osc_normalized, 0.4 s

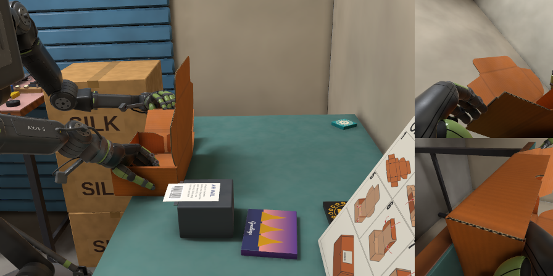R 515 -145 809, 75 -11 -65, 0 99 -16, 4, tips 11 35 124, 21 54 125, 3 53 125, -12 51 121, -27 53 109. L 482 241 851, 47 -78 -42, -23 36 -91, 61, tips 15 -9 125, 20 -86 126, 4 -84 125, -12 -85 122, -27 -87 110. Base. Camera 759 -1042 1297, -10 92 -38, 99 9 -5

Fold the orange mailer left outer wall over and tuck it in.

[-0.001, -0.003, 0.000, 0.000, 0.000, 0.000, 1.00, 0.000, 0.000, 0.000, 0.000, 0.000, 0.000, 0.000, 0.000, 0.000, 0.000, 0.000, 0.000, 0.000, 0.000, 0.000, 0.068, -0.286, 0.089, -0.007, -0.008, -0.031, -0.24, 0.000, 0.000, 0.000, 0.004, 0.013, -0.003, 0.000, 0.000, 0.000, 0.000, 0.000, 0.000, 0.000, 0.000, 0.000, 0.001, 0.001, 0.000]
